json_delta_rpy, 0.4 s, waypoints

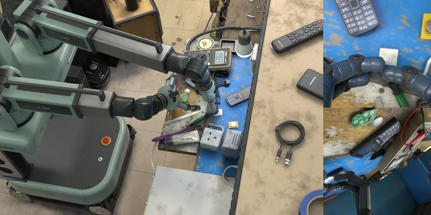R 656 16 80, 40 74 -54, -59 66 47, 126, tips 0 -75 146, 12 74 147, -12 74 147. L 763 0 33, 21 10 -97, 25 -97 -4, 4, tips 0 14 129, 12 0 128, -12 -16 131. Camera 995 -985 1614, -23 50 -84, 97 23 -13

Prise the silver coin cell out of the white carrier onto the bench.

{"right": {"position": {"x": 7.2, "y": -16.6, "z": 20.9}, "rotation": {"roll": 10.0, "pitch": 13.1, "yaw": -8.1}, "thumb": {"thumb_x": 0.0, "thumb_y": 0.8, "thumb_z": -0.1}, "index": {"index_x": 0.0, "index_y": -0.1, "index_z": 0.0}, "middle": {"middle_x": 0.0, "middle_y": -0.1, "middle_z": 0.0}}, "left": {"position": {"x": 3.5, "y": 29.9, "z": -2.8}, "rotation": {"roll": -1.3, "pitch": 2.7, "yaw": -15.3}, "grip": 0.00, "thumb": {"thumb_x": 0.0, "thumb_y": -4.6, "thumb_z": -2.8}, "index": {"index_x": 0.0, "index_y": 0.1, "index_z": 0.0}, "middle": {"middle_x": 0.0, "middle_y": 9.3, "middle_z": -5.2}}}
